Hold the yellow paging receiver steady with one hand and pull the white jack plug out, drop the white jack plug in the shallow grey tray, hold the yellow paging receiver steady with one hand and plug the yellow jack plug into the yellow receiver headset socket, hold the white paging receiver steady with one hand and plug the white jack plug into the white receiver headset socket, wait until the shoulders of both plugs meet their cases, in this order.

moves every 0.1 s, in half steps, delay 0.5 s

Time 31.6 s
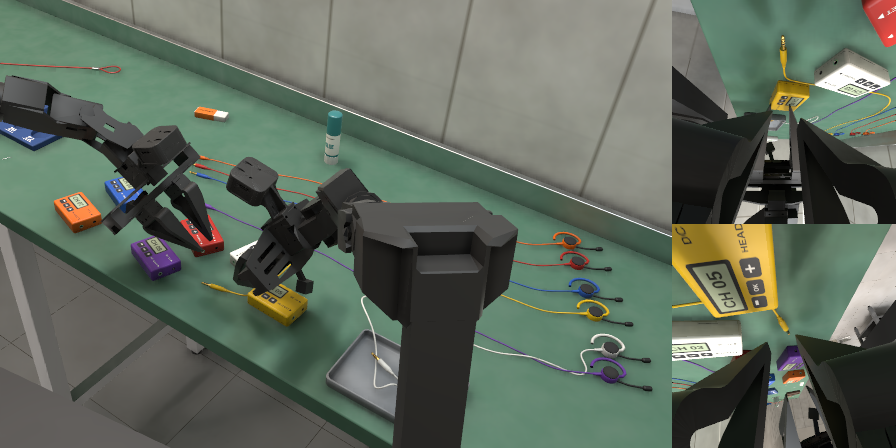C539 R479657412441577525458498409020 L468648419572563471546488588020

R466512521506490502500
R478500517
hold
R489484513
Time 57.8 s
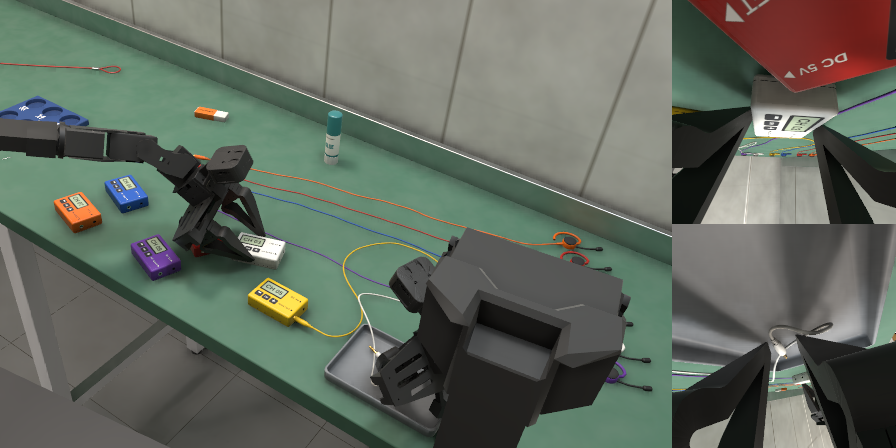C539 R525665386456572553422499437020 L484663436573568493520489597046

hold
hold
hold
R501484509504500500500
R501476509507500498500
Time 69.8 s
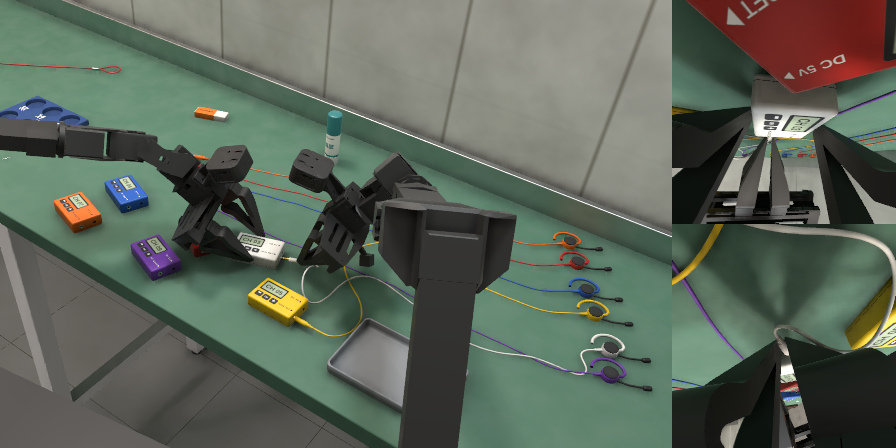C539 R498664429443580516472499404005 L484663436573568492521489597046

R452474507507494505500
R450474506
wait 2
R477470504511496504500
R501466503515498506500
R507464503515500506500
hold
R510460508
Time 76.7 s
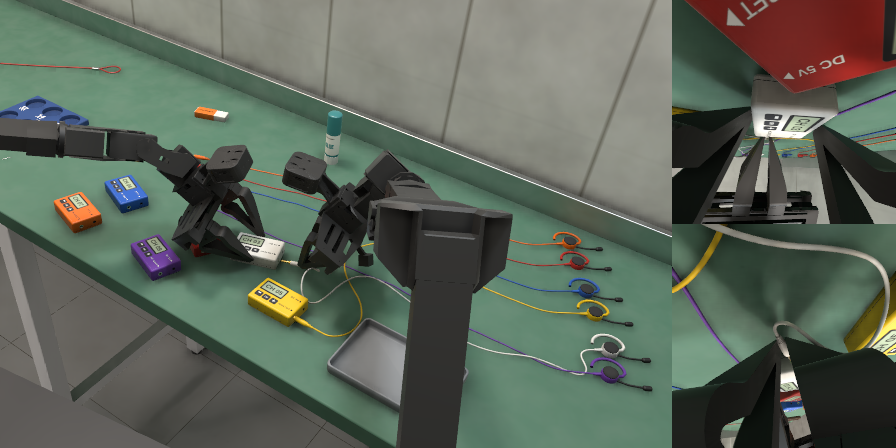C539 R499665428449584515471499404005 L484663436573568492521489597046

R480480512506498502500
R470480510506496502500
R461478511505496504500
R454476508507494505500
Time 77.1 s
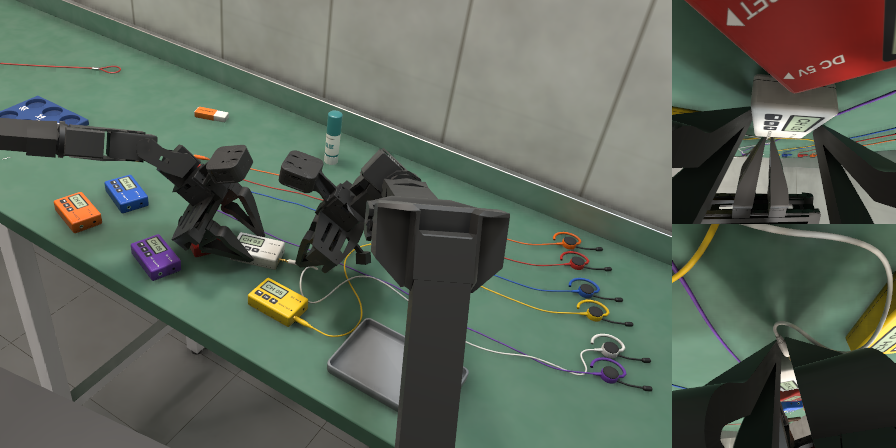C539 R498665429449585516471500404005 L484663436573568492521489597046

R452476507
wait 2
R459476505506494502500
R464476503
R465476501
R464474499504494501500
R461474495
R461474495503492503500
R460472497
R460470497
hold
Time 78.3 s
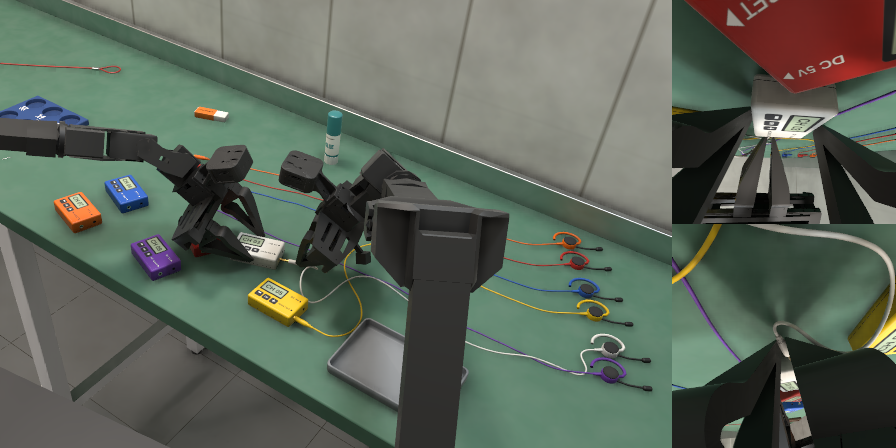C539 R498665429449585516471500404005 L484663436573568492521489597046

hold
hold
hold
R468470505507496503500
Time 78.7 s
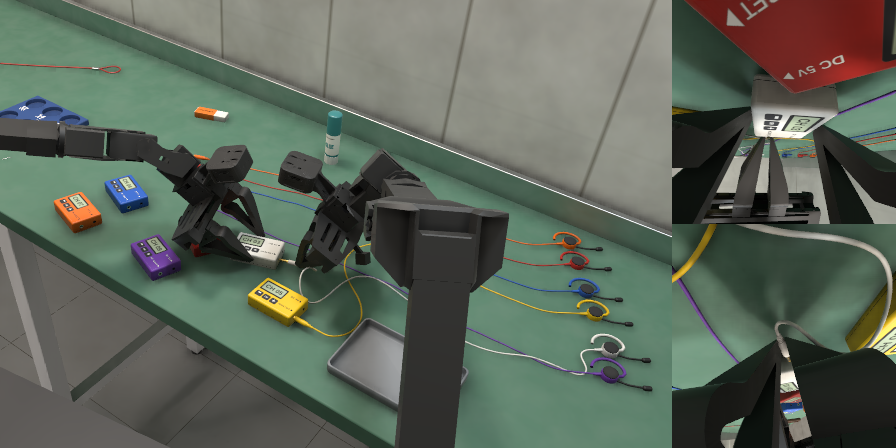C539 R498665429449585515471500404005 L484663436573568492521489597046

hold
R467464506511496504500
R467460508515498506500
R455464510
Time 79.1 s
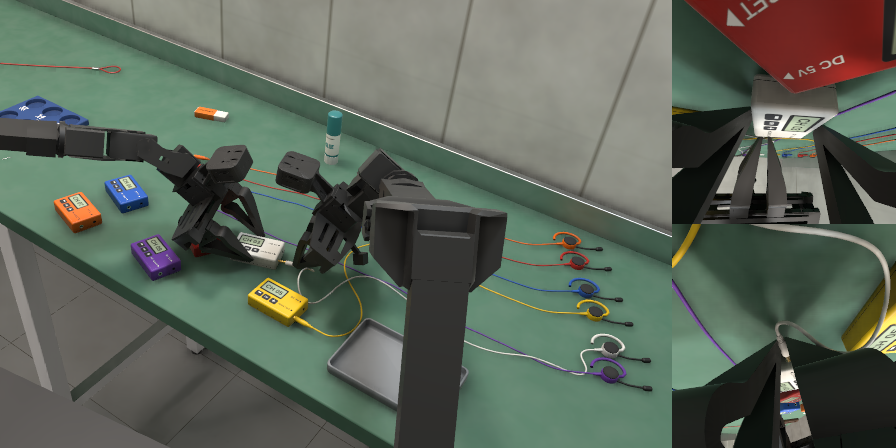C539 R497665428449585514472499404005 L484663436573568492521489597046

R446468511510496506500
R444470512
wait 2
R424468508509490506500 L489566457496508516500
R399466505508488507500 L489582435495512517500
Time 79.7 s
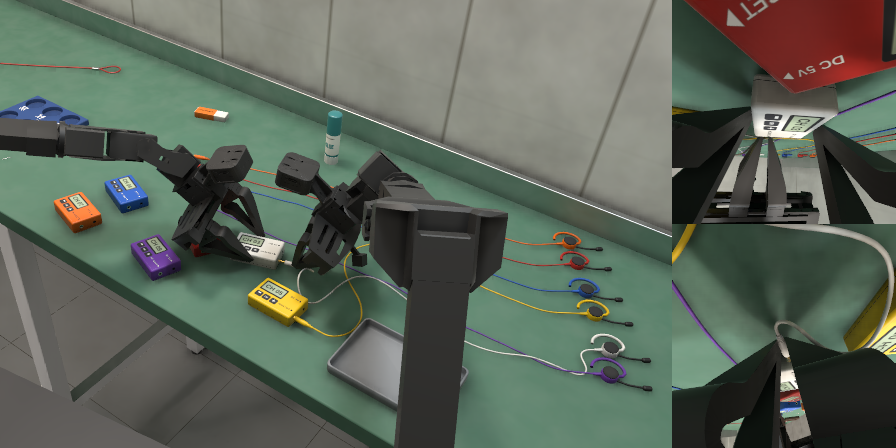C539 R497665429449584516471501404005 L484663436573568492521489597046

R360462496508482512500 L496584412495514517500
R329458486507476514500 L501580393494516515500
R320458482 L502580391
R341460484508478512500 L499578399
R419470498506490507500 L493568437497510514500
R494478510504500500500 L486558475497504514500
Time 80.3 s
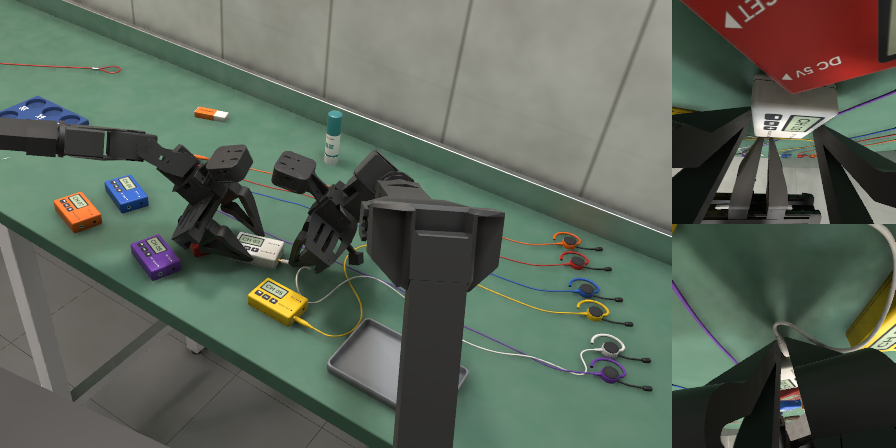C539 R495665429449584516471501404005 L484663436572568492521489597046

R512482513505502498500 L485556483
R515482512
hold
L484556485
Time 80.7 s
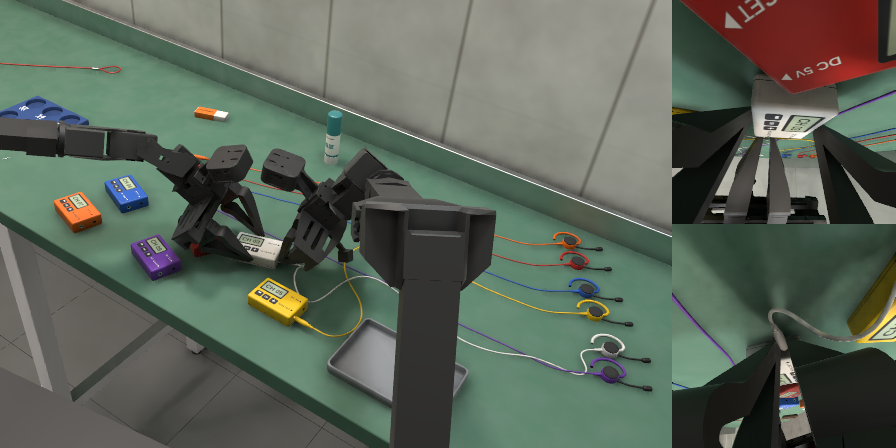C539 R492665430448584517472502404005 L484663436572568492521489597046

R514482514505502498510
R510478513507502498509
R506474513
R504466510510500502500
R509460506
R510458506
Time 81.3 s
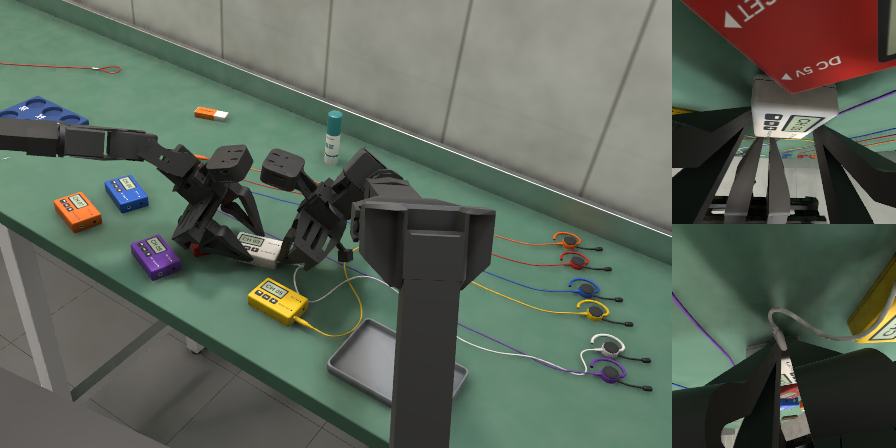C539 R492665430449584516472502404005 L484663436572569492521489597046

R510458506
hold
hold
R503462508
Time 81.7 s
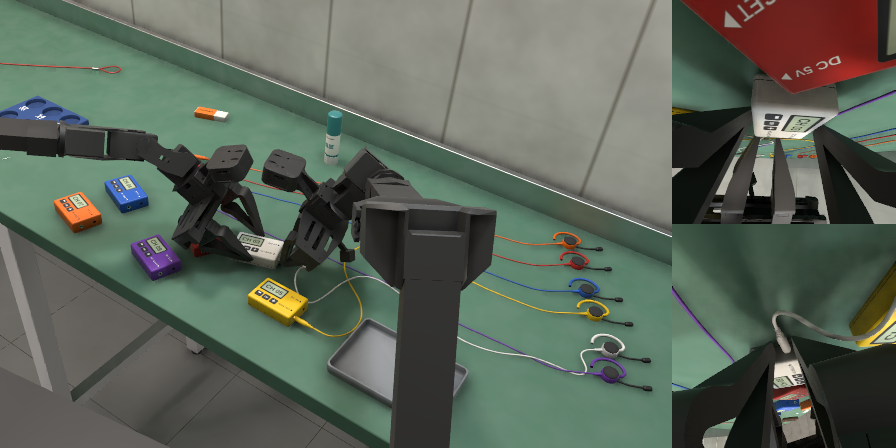C539 R493665430449585517472502404014 L484663436572569492521489597045

hold
R503462508510502502486
R503464510
R503466510508502501500
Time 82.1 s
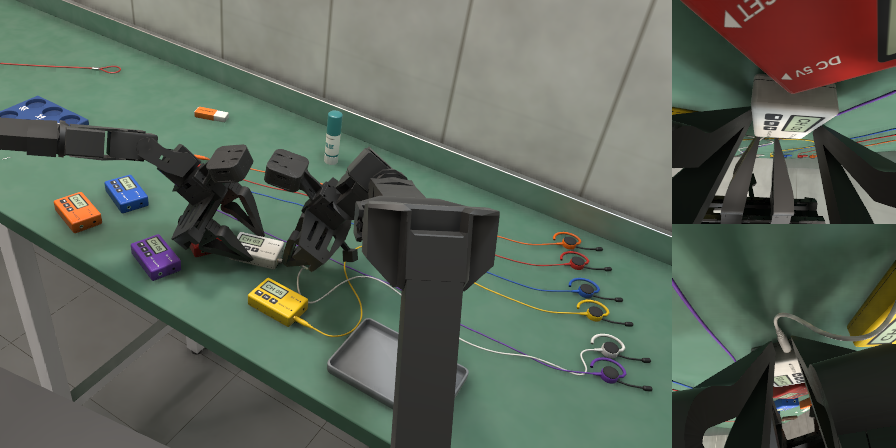C539 R494665430449584517473503404014 L484663436572569492521489597045

R504466512
R504468512
hold
hold
R464460505509496506500 L482574463498508516500
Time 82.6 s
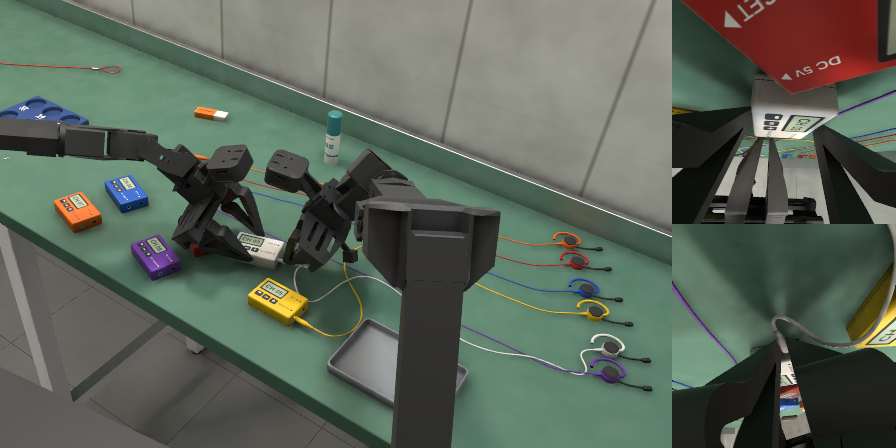C539 R493665430449584517473503404005 L484663436572569492521489597045

R423450493510492508500 L485588440494512519500
R376444477508486512500 L492584413495514517500
R336438463509478516500 L500578390494518515500
R322438460 L502578387
R332442463 L501576395
R405458486508482507500 L493570437496510516500
R478476506506490500500 L485564479497504514500
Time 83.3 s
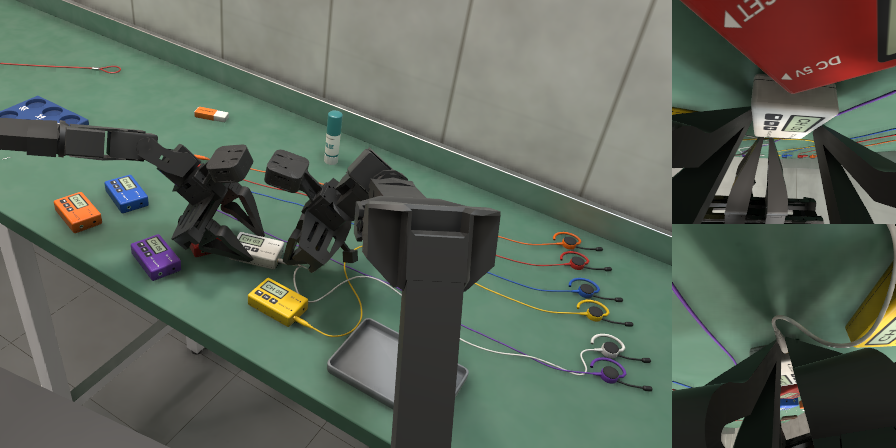C539 R494665430449584517472503404005 L484663436572569492521489597045

R499476508506500500500 L507458503503500493500
hold
hold
hold
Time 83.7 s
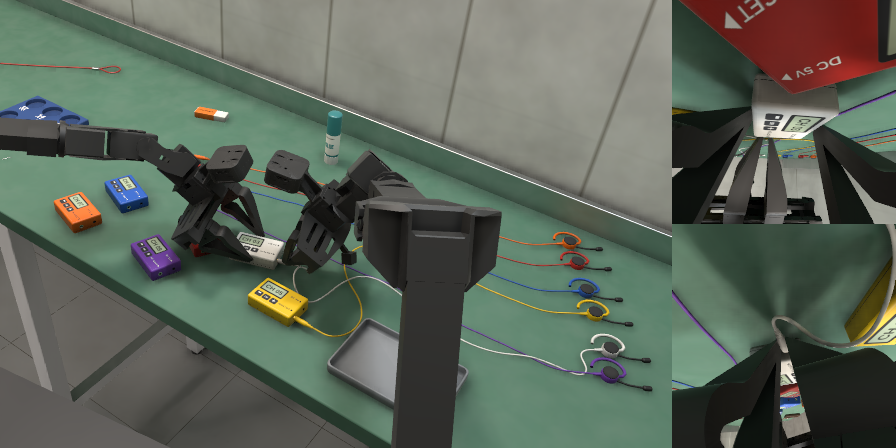C539 R493665429449584519470503405005 L484663436572569492522489597046

hold
R501476509506504502511 L507458503501500492519
hold
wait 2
R502476507504502501500
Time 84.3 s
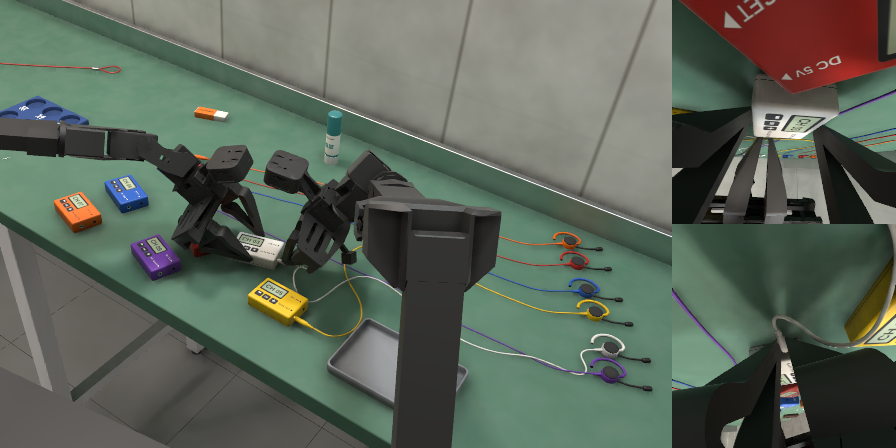C539 R493665429449584518471503404005 L484663436572569492522489597046

L507460505
R503462508 L502446505503498493500
R511434511508502501500 L495424507
R519402507 L478394506
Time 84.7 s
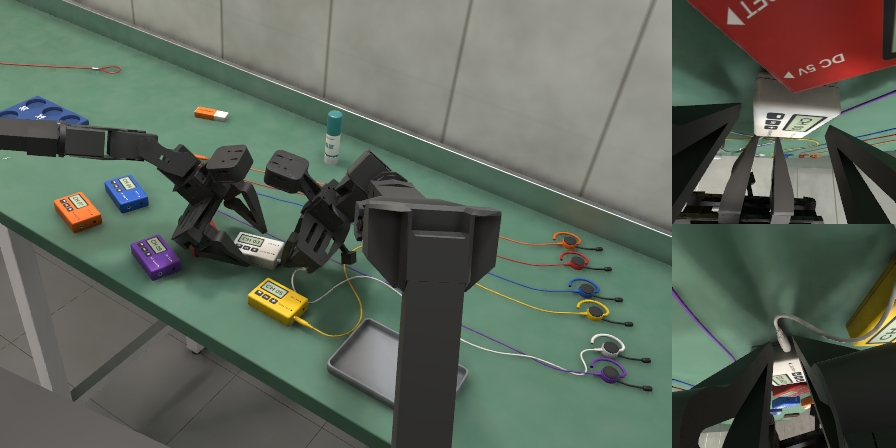C539 R493665430449584519471504404016 L484663435572568491522489597065

R527370502513504501500 L464358505
R539358489 L444348506
R549370470511502500500 L428360508
R550394460507500498500 L425384511504498489500
R546422460504500500500 L435408513
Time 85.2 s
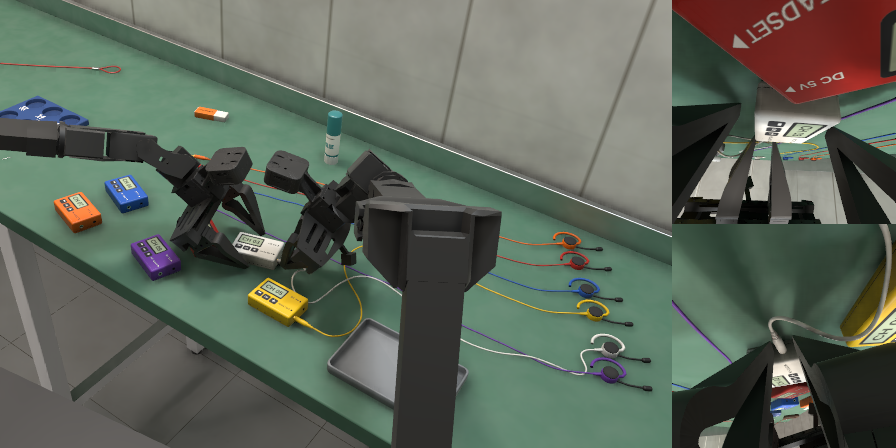C539 R493664428448584517471501404016 L483663435571569491522490597065

R532444474 L454428512
R519458486
hold
hold
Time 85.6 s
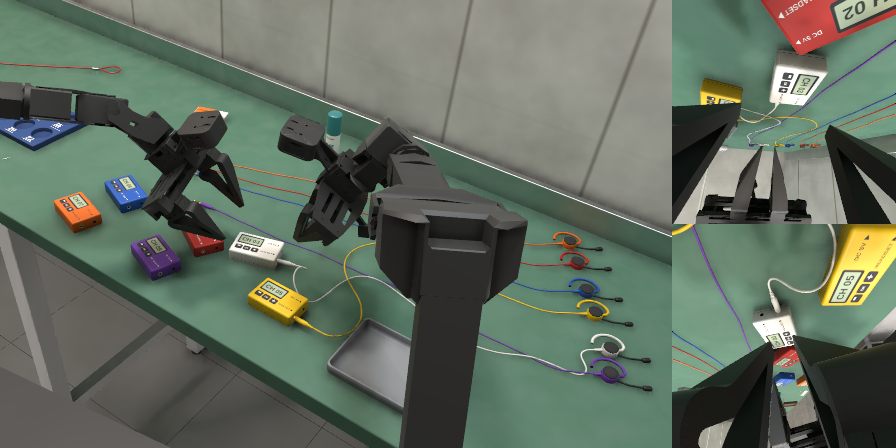C539 R498648425448583519470504405016 L474649435572569491522489597065

hold
hold
hold
hold
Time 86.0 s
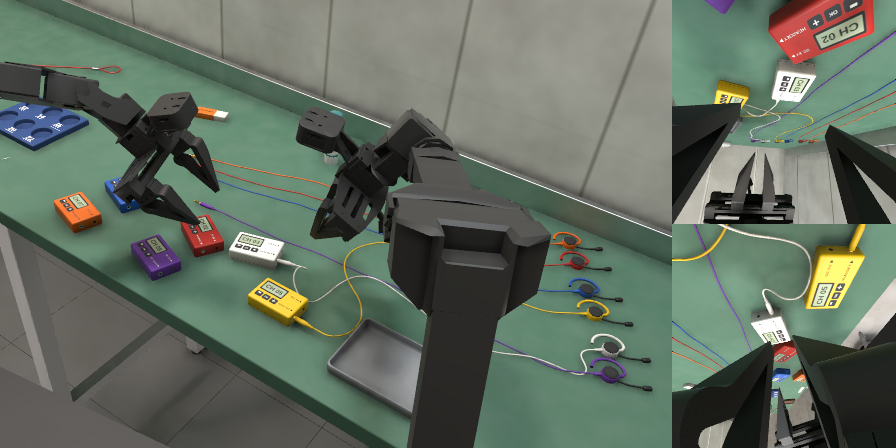C539 R503644421449584518470503405016 L467645436572569492522489597065

hold
hold
hold
hold
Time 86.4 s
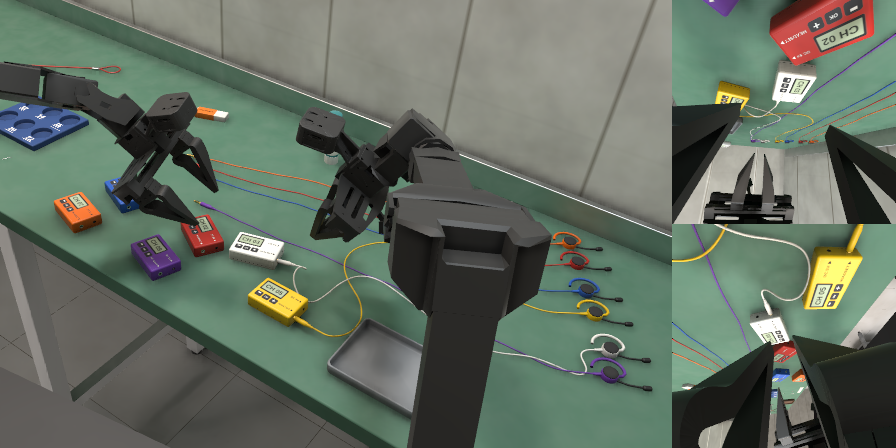C539 R503644421449584518470503404016 L466645435572569492522489597065

hold
hold
hold
hold
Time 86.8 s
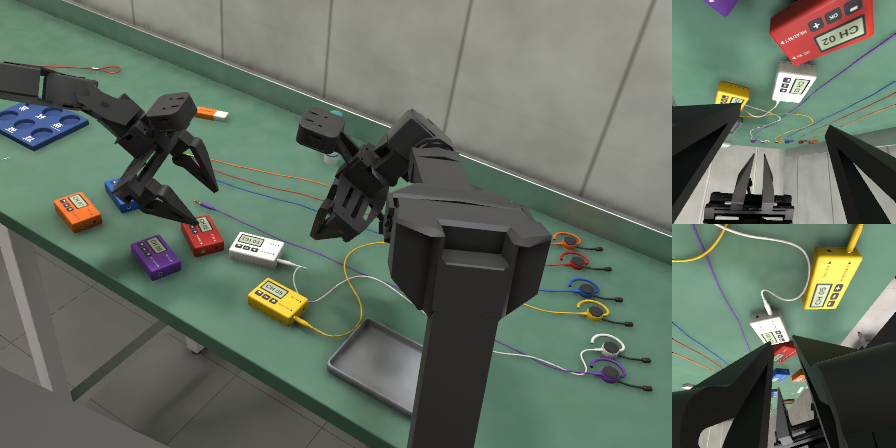C539 R503644421449584518470503404016 L466645435572569492522489597065

hold
hold
hold
hold
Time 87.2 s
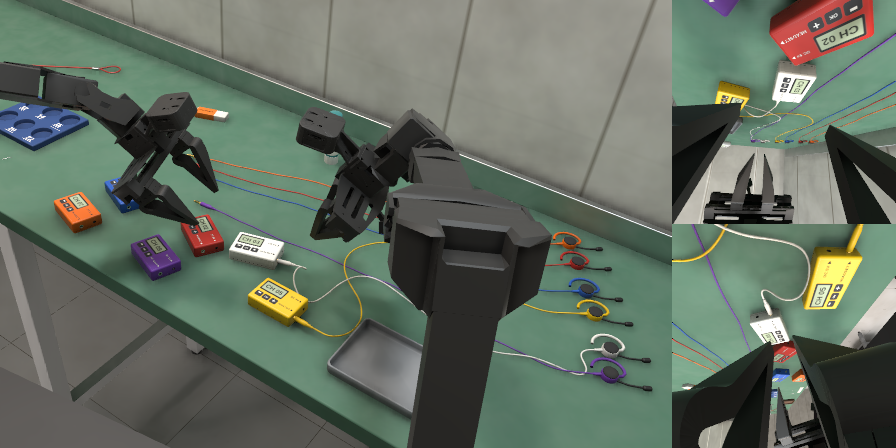C539 R503644421449584518470503404016 L466645435572569492522489597065

hold
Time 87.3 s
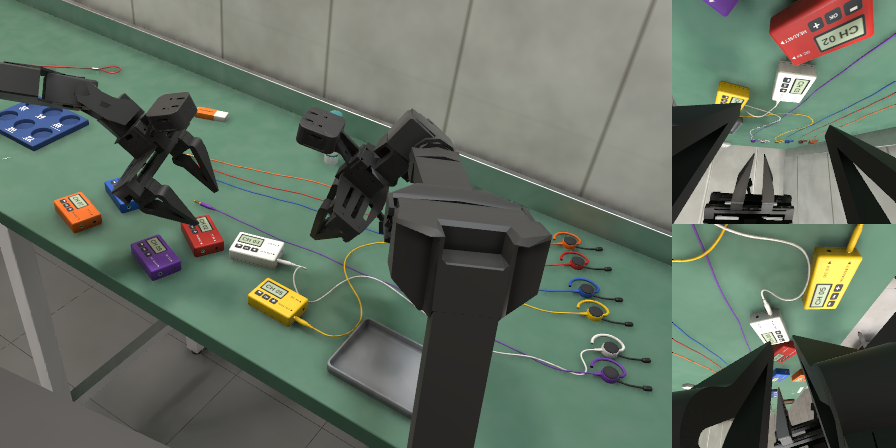C539 R503644421449584518470503404016 L466645435572569492522489597065

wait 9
L502448507
done
